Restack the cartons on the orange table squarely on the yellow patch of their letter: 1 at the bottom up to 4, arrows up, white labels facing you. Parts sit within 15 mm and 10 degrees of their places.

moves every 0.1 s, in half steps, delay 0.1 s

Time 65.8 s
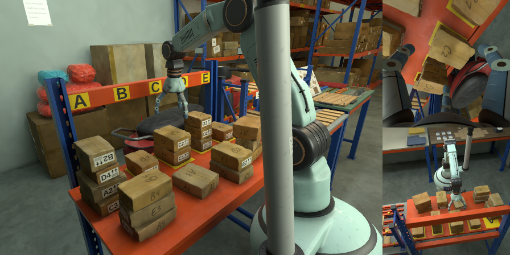C521 R475571485494600508433490574132t500426647i564537646m436537647e536483420

R421484407504500506500
R421486407504500506500
R421486407504500504500
R419486406503500504500
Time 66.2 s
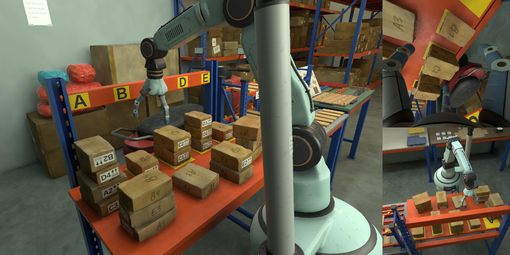C521 R457568464491599511434486574132t500426647i564537646m436537647e533482413

R421484407502500505500
R421486407504500506500
R421486407504500504500
R419488406504500504500
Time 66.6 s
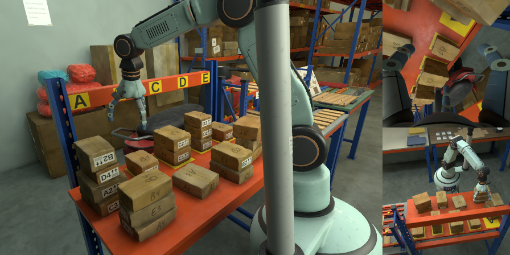C521 R440565444488598514435481573132t500426647i564537646m436537647e526484408

R422496410504502506500
R430506416
R443516431503500504500
R456526449
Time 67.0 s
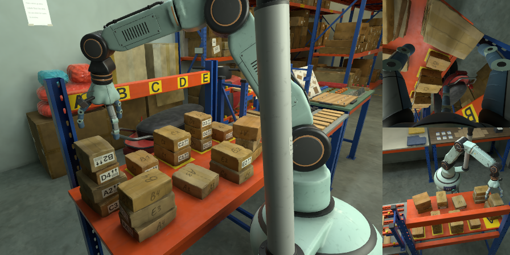C521 R424564424486597517436478574132t500426647i564537646m436537647e516489403

R475530470501500503500
R488528488
R497516496
hold
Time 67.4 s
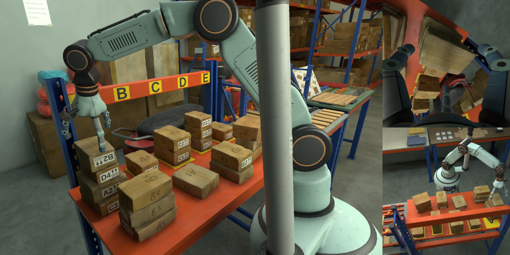C521 R419570419485597518437476573132t500426647i564537646m436537647e513491401

hold
hold
R504514500500496500500t500505500i495497501m503498500
R507528499500494500500
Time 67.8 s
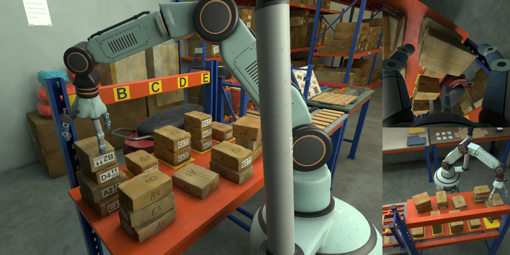C521 R419572418484597518436476573130t500427647i563536646m437536647e513491401

R507542499500496500500i495497500m503498499
R504550500500496500500t500502500i497498500m503498500
R503546499i497498500m504498500
R502534501t500498500i496498500m504498500
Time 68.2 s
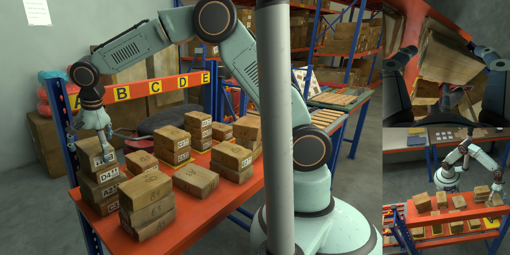C521 R420581418484597518433476571119t500432647i558533647m441534647e512492402

R502516501t500496500m504498500
Ri496498500m504498500
R500500500i496498500m504498500
Ri496498500m504498500
Ri496498500m504498500
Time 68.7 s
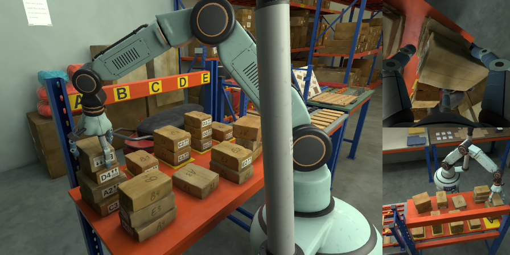C521 R421584418484597518434476571113t500428647i552530647m447531647e511492402

Ri496498500m504498500
Rt500505500i499499500m502499500
Rt500510500i494496500m507496500
Rt500513500i487493500m513493500
Rt500513501i483491500m516491500
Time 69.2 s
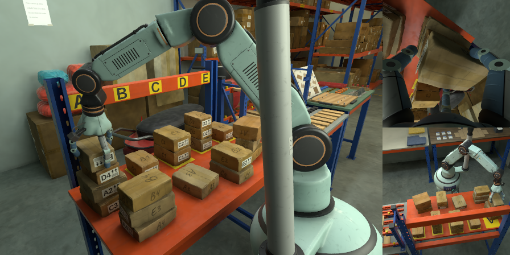C521 R420584418484597518434476571105t500435647i551528647m449529646e511492402

hold
hold
R505490503498504499500i485494499m516494500
R515480505496508498500
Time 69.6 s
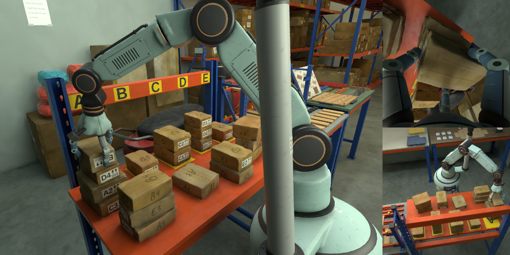C521 R421583418484597517434476571099t500440648i549526647m450526647e511492402

R533470514490518493500
R552464521484530488500t500507500
R573466532477542484500m515495499
R592472539469550482500
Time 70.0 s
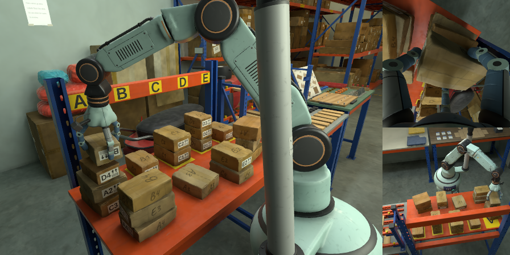C521 R430577422493599510446487583099t500440648i550526647m450526647e517489405

R604484543465556485500
R607492544462558488500
R609498545460558491500i484495499
R611502546460558496500
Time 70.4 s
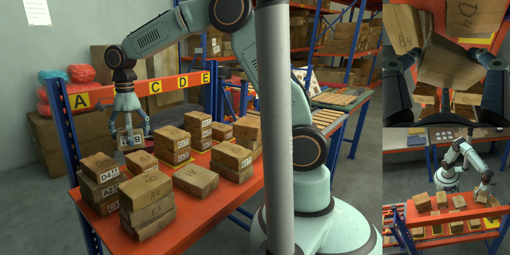C521 R452574431502599483485517597099t500440648i550526647m450527647e529484412

R611504546460558500500
R612504544460558505500t500506500m516495499
R611504542462556510500
R613506543462556513500
